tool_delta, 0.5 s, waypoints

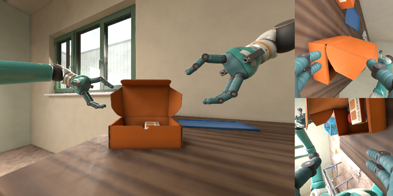R 148 -36 274, -86 51 11, 50 86 -12, 79, tips 0 -49 145, 12 48 147, -12 48 147. L -185 -10 440, 90 43 4, 43 -90 -7, 80, tips 0 49 145, 12 -47 146, -12 -48 147. Base. Head 0 0. Camera 159, 0 0 100, 100 0 0

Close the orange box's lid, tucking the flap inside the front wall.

R601502480521491477501t500500500i500500500m500500500 L438529478489500501501t500500500i500500500 B500500500
